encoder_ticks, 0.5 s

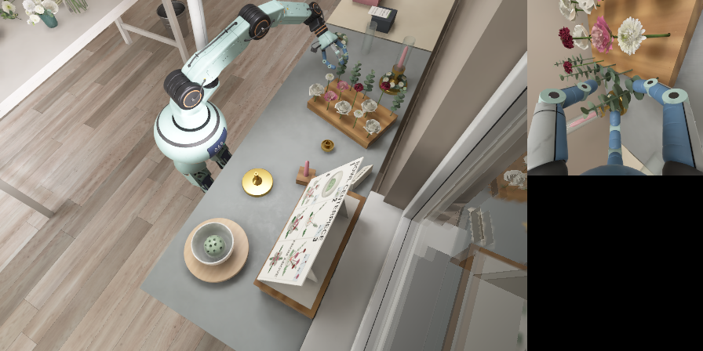R joints -69 63 52 -61 73 -38, 415 577 171, 75 -23 -62, -36 64 -68, 58, tips 0 -37 147, 32 19 147, -32 19 147. Torso joints 303. Base. Camera 760 -616 1236, -30 40 -87, 87 49 -7
1260,2769,2640,1349,2879,1612,58,0,-37,147,32,19,147,-32,19,147,303,0,0,2048

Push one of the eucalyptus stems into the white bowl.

1265,2778,2642,1345,2869,1621,58,0,-37,147,32,18,147,-32,18,147,303,0,0,2048
